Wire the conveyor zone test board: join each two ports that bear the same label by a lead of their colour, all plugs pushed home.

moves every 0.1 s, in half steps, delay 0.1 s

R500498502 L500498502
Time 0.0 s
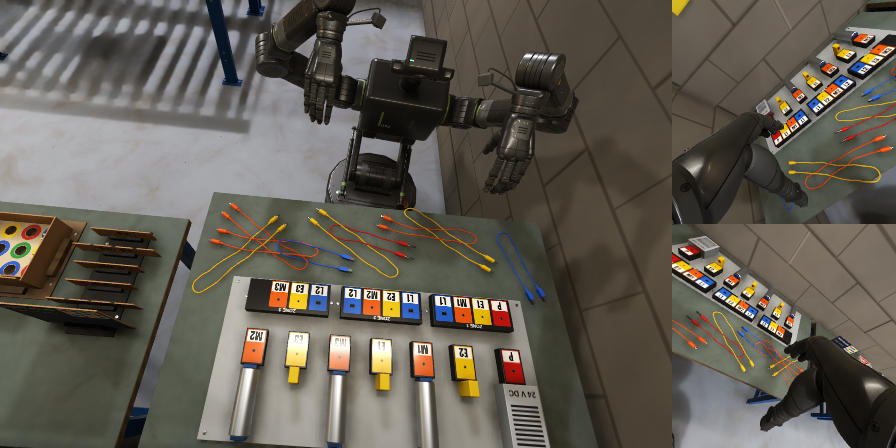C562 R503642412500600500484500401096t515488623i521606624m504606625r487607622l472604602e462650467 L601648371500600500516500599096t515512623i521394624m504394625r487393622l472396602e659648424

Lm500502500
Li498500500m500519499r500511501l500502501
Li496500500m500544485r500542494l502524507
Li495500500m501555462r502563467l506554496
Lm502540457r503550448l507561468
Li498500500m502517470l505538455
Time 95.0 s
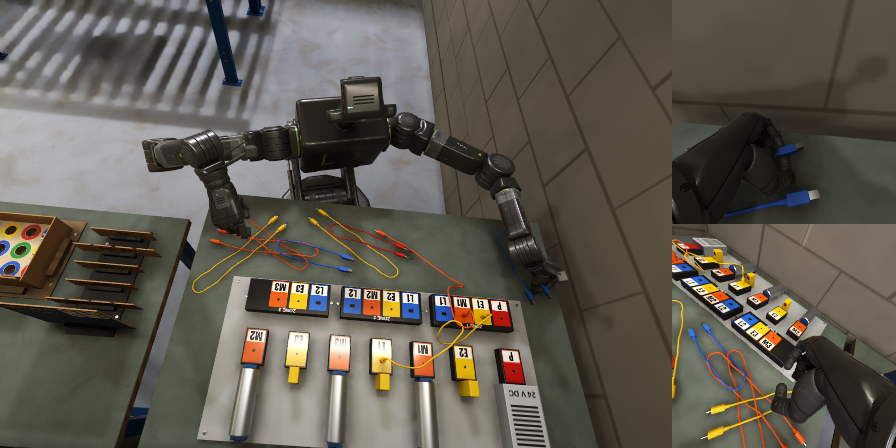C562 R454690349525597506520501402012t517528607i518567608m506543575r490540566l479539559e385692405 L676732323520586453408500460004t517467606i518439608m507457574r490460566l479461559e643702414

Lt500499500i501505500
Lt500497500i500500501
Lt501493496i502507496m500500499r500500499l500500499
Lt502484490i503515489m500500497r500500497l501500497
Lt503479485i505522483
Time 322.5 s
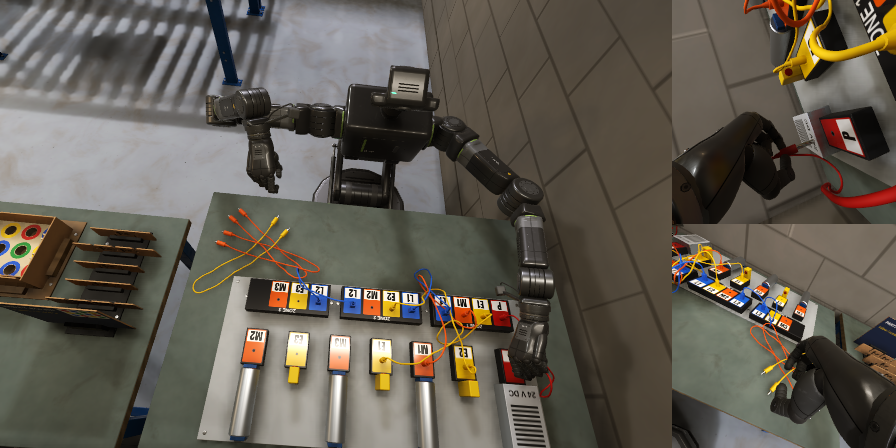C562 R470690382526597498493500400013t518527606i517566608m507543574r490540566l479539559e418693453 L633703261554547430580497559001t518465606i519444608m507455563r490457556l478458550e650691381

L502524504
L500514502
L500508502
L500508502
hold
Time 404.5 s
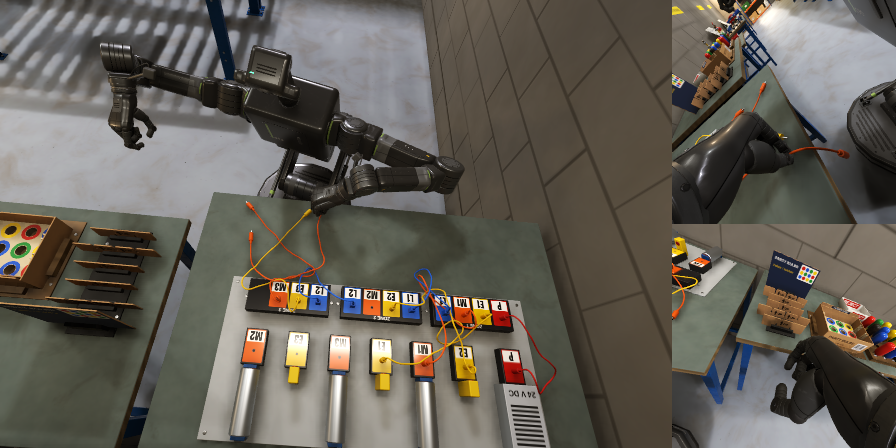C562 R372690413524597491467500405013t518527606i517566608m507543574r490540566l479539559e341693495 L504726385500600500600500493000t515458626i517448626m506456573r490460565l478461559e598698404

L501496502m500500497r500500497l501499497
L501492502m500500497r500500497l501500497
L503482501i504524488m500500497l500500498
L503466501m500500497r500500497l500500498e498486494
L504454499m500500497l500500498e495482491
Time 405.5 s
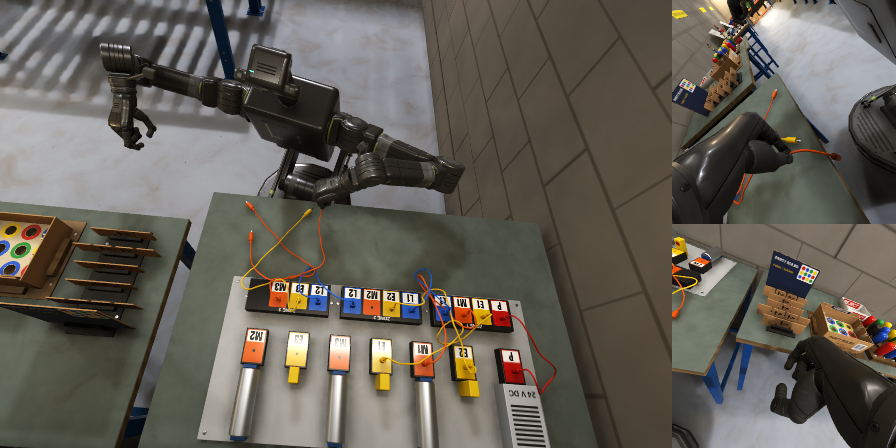C562 R372690413524597491467500405013t518527606i517566608m507543574r490540566l479539559e341693495 L506711383500600500600500494000t515457625i517448626m506456564r490459557l478459552e596694402

L524460477r499499499
L526460477r499499499
L525462479r500499499
L520468483r500498499
L513478489
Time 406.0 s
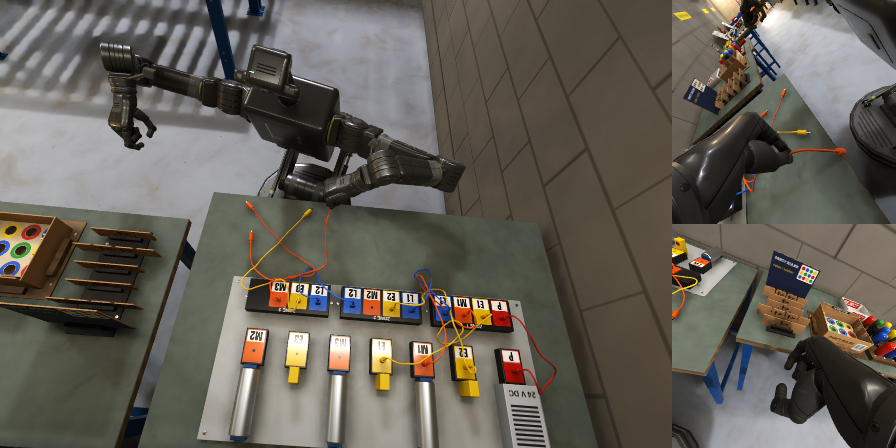C562 R372690413524597491467500405013t518527606i517566608m507543574r490540566l479539559e341693495 L512701377500600500600500494000t515457625i517448626m506455563r490458556l478458551e596692401

L507488496
hold
hold
L504498499500502500500
L520492485498510501500
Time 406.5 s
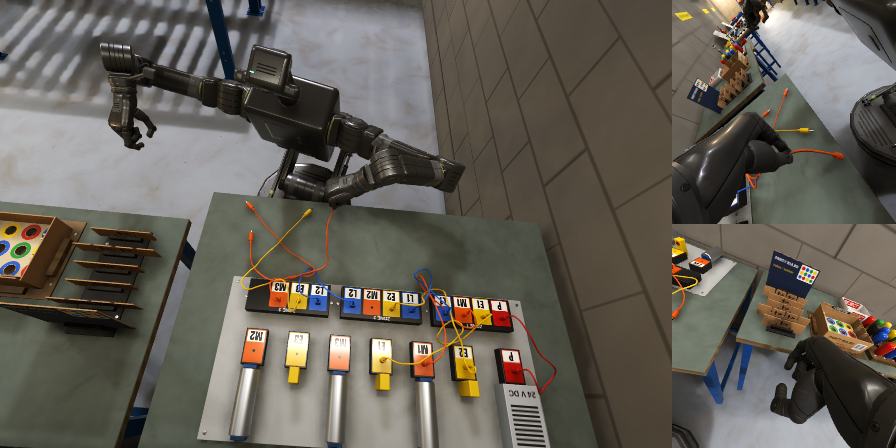C562 R372690413524597491467500405013t518527606i517566608m507543574r490540566l479539559e341693495 L513699375500600500600500493000t515457625i517448626m506455563r490457556l478458551e595691400

L537488471496518501500
L546486462494522502500
L550486460494524500500
L548488461494524500500
L546490460494524500500
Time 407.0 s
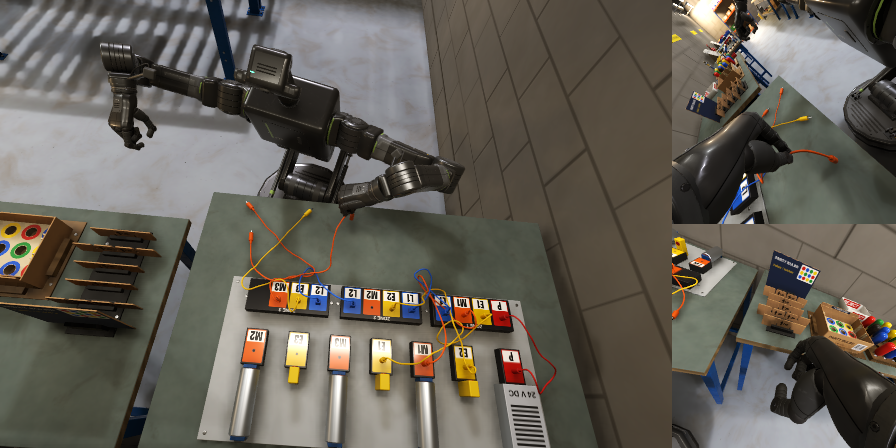C562 R372690413524597491467500405013t518527606i517566608m507543574r490540566l479539559e341693495 L523697367499600496597500476000t515457625i517448626m506455563r490457556l478458551e595692400

L545492458494524502500
L545494458494524502500
Re502500499 L546498460494524502500e490492489
L545502458494524500500e487490487
L544502456494524502500
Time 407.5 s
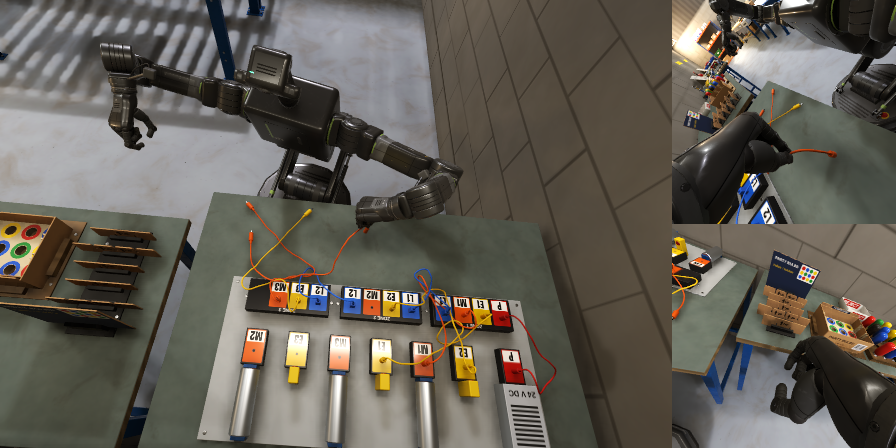C562 R372690413524597491467500405013t518527606i517566608m507543574r490540566l479539559e341693495 L534696355495600492590501456000t515457625i517448626m506455563r490457556l478458551e593691397

L542504456494524502500
L535504465496520501500
Re501500502 L529504472496516501500e489482491
L521502480498512501500e494476500
Re499500498 L515500487497508499500e495476504
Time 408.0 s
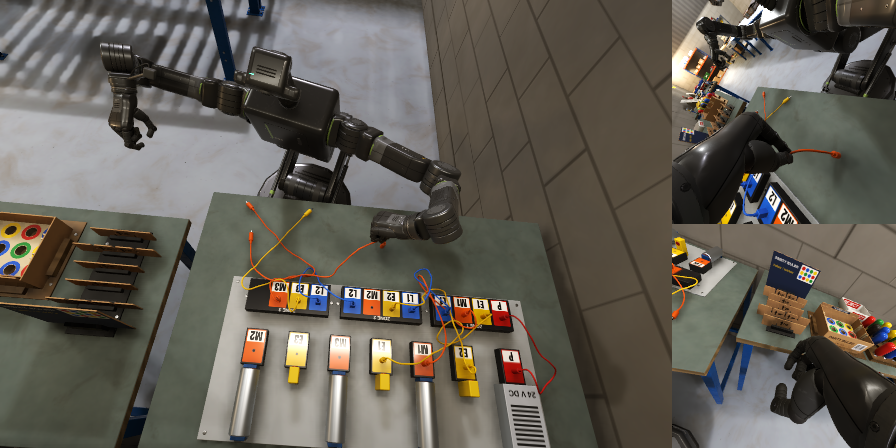C562 R372690413524597491467500405013t518527606i517566608m507543574r490540566l479539559e341693495 L544697345491599490581501441000t515457625i517448626m506455563r490457556l478458551e589689393

L508500493497504499500e496484501
hold
hold
hold
hold
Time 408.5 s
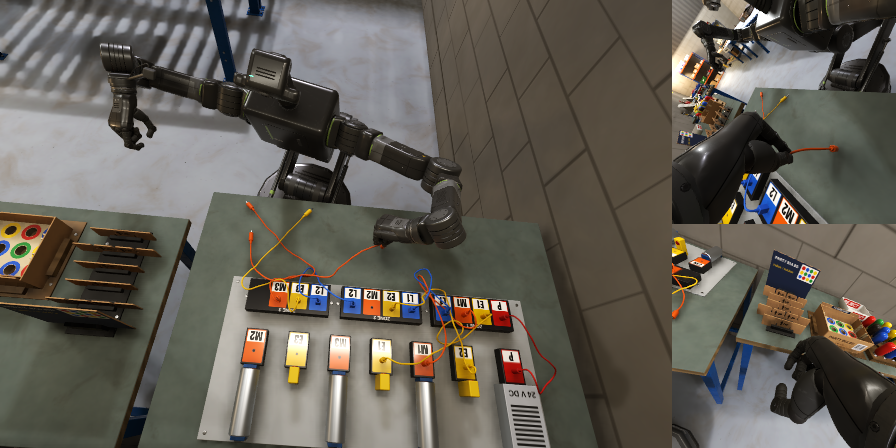C562 R372690413524597491467500405013t518527606i517566608m507543574r490540566l479539559e341693495 L545698344492599489579500439000t515457625i517448626m506455563r490457556l478458551e589686393

hold
E502500
E519500
E548500
E580500
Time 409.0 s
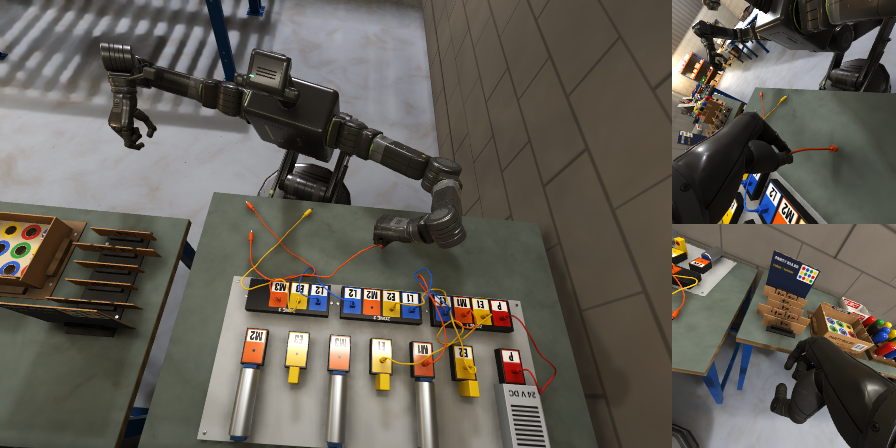C562 R372690413524597491467500405013t518527606i517566608m507543574r490540566l479539559e341693495 L545698344492599489579500439000t515457625i517448626m506455563r490457556l478458551e589686393

E600500
E599500
E577500
hold
hold
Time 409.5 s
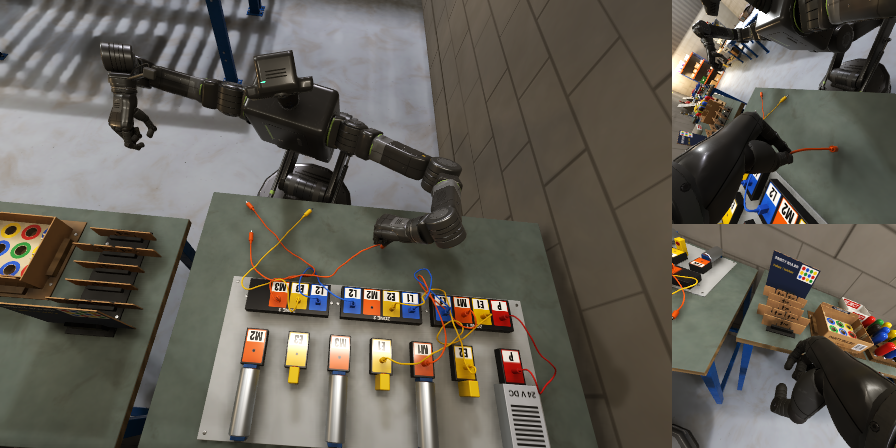C562 R372690413524597491467500405013t518527606i517566608m507543574r490540566l479539559e341693495 L545698344492599489579500439000t515457625i517448626m506455563r490457556l478458551e589686393

hold
hold
hold
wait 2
Re502488511 L495506503498500502500e505492507
L489516502497498504500
